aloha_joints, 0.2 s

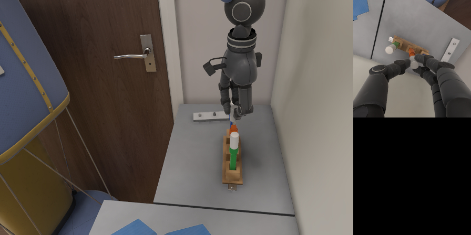R joints 123 8 -124 95 -55 32 58, 772 84 190, -3 6 -100, -48 87 7, 4, tips 0 -14 175, 15 15 178, -15 11 177. Torso joints 610. Camera 821 -469 590, -29 74 -60, 95 30 -9
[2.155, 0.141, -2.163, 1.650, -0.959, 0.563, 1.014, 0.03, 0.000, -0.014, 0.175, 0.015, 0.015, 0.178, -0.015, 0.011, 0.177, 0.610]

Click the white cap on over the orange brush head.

[2.136, 0.152, -2.160, 1.655, -0.948, 0.549, 1.016, 0.00, 0.000, 0.013, 0.162, 0.015, -0.010, 0.166, -0.015, -0.011, 0.167, 0.610]
